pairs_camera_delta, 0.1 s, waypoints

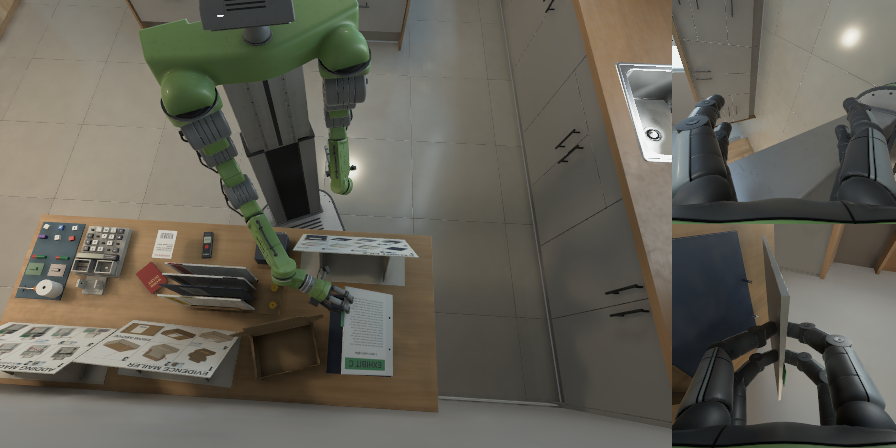R 43 279 1215, 84 50 21, 42 -36 -83, 0, tips 19 -13 144, 18 3 141, -18 3 141, -18 -13 143. L -15 -300 1728, -16 -54 83, 17 81 56, 126, tips 19 74 147, 18 -74 146, -18 -74 147, -18 74 147. Base. Camera 2199, 0 -36 -93

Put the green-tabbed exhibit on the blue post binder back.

R: position x=+0 y=+3 z=+7 rotation rx=-0.3 ry=+0.3 rz=-0.1 grip=-1 thumb thumb_x=+0 thumb_y=+19 thumb_z=-9 index index_x=-1 index_y=-31 index_z=-24 middle middle_x=-1 middle_y=-33 middle_z=-28 ring ring_x=-1 ring_y=+34 ring_z=-21 | L: position x=+0 y=-1 z=+0 thumb thumb_x=+0 thumb_y=+0 thumb_z=+0 index index_x=+0 index_y=+0 index_z=+0 middle middle_x=+0 middle_y=+0 middle_z=+0 ring ring_x=+0 ring_y=+0 ring_z=-1 | base forward=+0 left=+0 turn_left=+0.0
